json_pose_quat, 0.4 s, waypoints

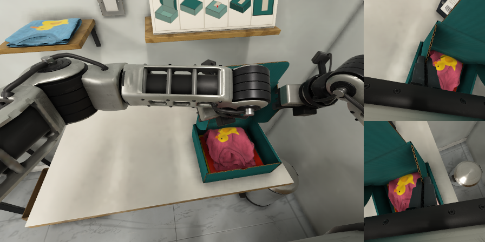R 412 -348 1015, 54 -5 -84, -14 -99 -3, 2. L 409 -130 1015, 53 6 -84, 16 -99 3, 3. Base. Head -8 50. Camera 116 -10 1348, 64 -9 -77, -14 -99 0
{"right": {"position": [0.412, -0.348, 1.015], "rotation": [0.007, 0.957, -0.070, 0.281], "gripper": 0.002}, "left": {"position": [0.409, -0.130, 1.015], "rotation": [0.010, -0.957, -0.079, -0.279], "gripper": 0.003}, "base": [0.000, 0.000, 0.000], "head": [-0.139, 0.874]}

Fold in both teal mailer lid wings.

{"right": {"position": [0.389, -0.350, 0.999], "rotation": [0.002, 0.932, -0.060, 0.356], "gripper": 0.003}, "left": {"position": [0.386, -0.129, 0.999], "rotation": [0.006, -0.932, -0.069, -0.355], "gripper": 0.005}}
